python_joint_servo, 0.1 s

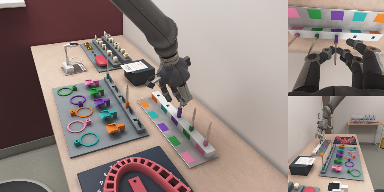R joints -8 59 9 76 -7 29 -120, 790 208 980, 31 20 -93, -54 84 0, 0, tips 0 -14 177, 30 39 179, 0 10 176, -30 25 178. Torso joints 926. Base. Camera 722 -515 1463, -8 83 -56, 99 12 4
arm.servo_j([-0.131, 1.025, 0.163, 1.321, -0.125, 0.513, -2.090])
arm.gripper.move(0.000)
arm.move_thumb(0.000, -0.014, 0.177)
arm.move_index(0.030, 0.039, 0.179)
arm.move_middle(0.000, 0.010, 0.176)
arm.move_ring(-0.030, 0.025, 0.178)
torso.move(0.926)
base.move(0.000, 0.000, 0.000)

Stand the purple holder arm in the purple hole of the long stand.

arm.servo_j([-0.132, 1.048, 0.164, 1.314, -0.125, 0.494, -2.084])
arm.move_thumb(0.000, -0.001, 0.172)
arm.move_index(0.030, 0.039, 0.178)
arm.move_middle(0.000, -0.011, 0.166)
